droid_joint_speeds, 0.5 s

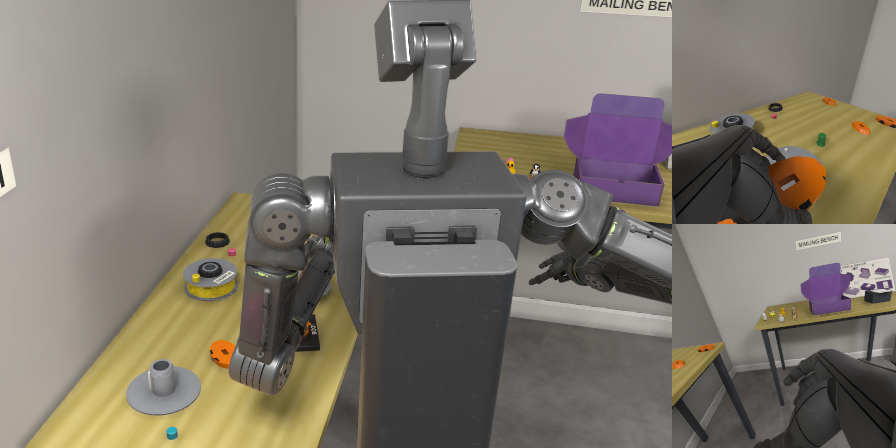R joints -50 63 16 120 20 -14 102, 407 -350 160, 42 64 -64, 83 -55 0, 44, tips 12 0 104, 13 78 105, 5 36 62, -9 34 55, -18 33 50. L joints -1 10 -25 118 -24 -70 94, 497 111 141, 51 -41 -76, -63 -77 0, 36, tips 12 -7 104, 13 -75 106, 5 -38 53, -8 -35 47, -18 -35 43. Torso joints 867. Base. Camera -959 208 1000, 88 -7 -46, -7 -100 2

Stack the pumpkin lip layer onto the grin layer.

[0.00, 0.00, 0.00, -0.01, 0.00, 0.01, 0.00, 0.45, 0.000, 0.000, 0.000, 0.000, 0.000, 0.000, 0.000, 0.000, 0.000, 0.000, 0.000, 0.000, 0.000, 0.000, 0.000, 0.00, 0.00, 0.00, 0.00, -0.01, 0.00, 0.00, 0.74, 0.000, 0.000, 0.000, 0.000, 0.000, 0.000, 0.000, 0.000, 0.000, 0.000, 0.000, 0.000, 0.000, 0.000, 0.000, 0.000, 0.002, -0.083, 0.259]
